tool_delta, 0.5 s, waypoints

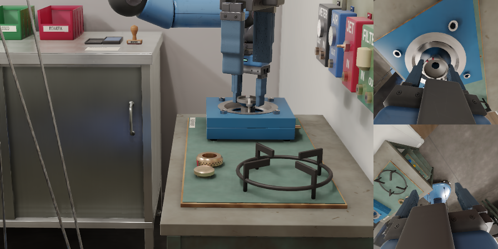R 88 154 875, 0 100 0, -49 0 -87, 94. L 161 381 1569, 0 100 0, 80 0 -60, 59. Base. Camera 475, 0 28 96, 100 0 0

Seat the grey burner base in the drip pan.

L500500504500500500512 B500500500
